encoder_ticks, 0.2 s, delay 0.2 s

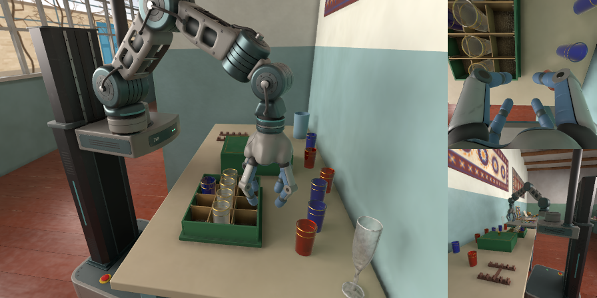R joints 50 -43 40 88 0 52 25, 607 -180 150, 0 0 -100, 85 -53 0, 62, tips 0 -41 157, 40 0 157, 0 40 157, -41 0 157. Torso joints 565. Base. Camera 708 -690 481, -35 85 -39, 93 37 -2
2613,1562,2502,3050,2047,2644,2332,62,0,-41,157,40,0,157,0,40,157,-41,0,157,565,0,0,2048

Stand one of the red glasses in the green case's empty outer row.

2492,1697,2684,2768,2049,2738,2316,62,0,-41,157,40,0,157,0,40,157,-41,0,157,566,0,0,2048
